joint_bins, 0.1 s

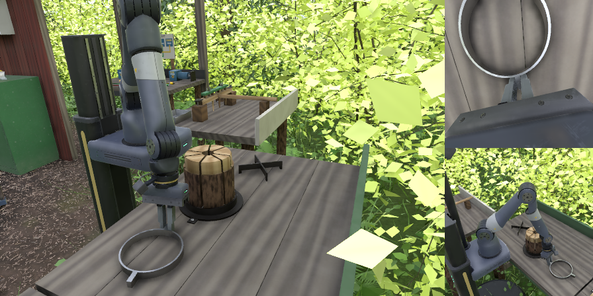R joints 40 51 105 -21 17 -123, 356 -276 17, 4 -17 -99, -98 -21 0, 12. Torso joints 512. Base. Camera 808 -783 497, -44 82 -37, 89 46 -4

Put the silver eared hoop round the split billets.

128 121 129 134 133 122 0 128 128 128 128
